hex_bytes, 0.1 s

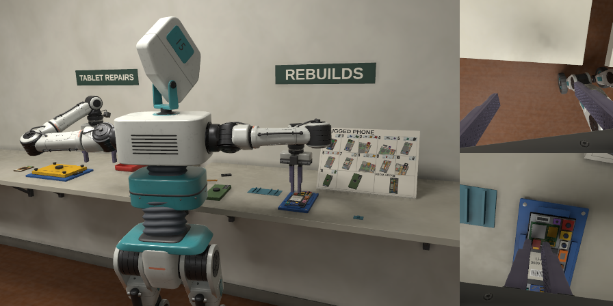R 264 571 1609, 0 100 0, 92 0 -39, 18. L -605 437 1729, 0 100 0, 98 0 -20, 128. Base. Camera 616, -1 24 97, 100 4 0

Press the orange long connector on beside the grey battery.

81779D7BD7FF801855DBE800800800800800800000800800800
